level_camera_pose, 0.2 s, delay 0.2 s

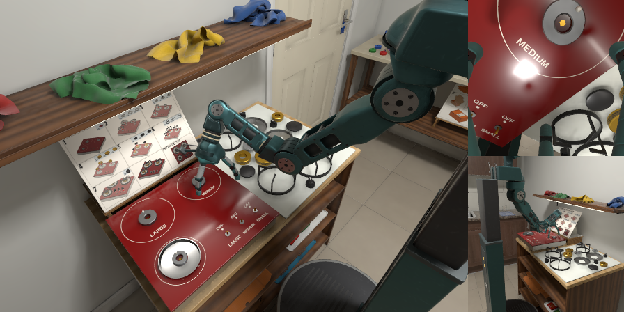R -113 709 681, -1 100 -1, 55 1 83, 148, tips 0 -83 152, 72 42 153, -72 42 153. Base. Camera 834, -4 67 74, 100 6 0
R472677420499600499555501583148t500500500i500500500m500500500 B500500500

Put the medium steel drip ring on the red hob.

R484678442500600499571501570148m500499500
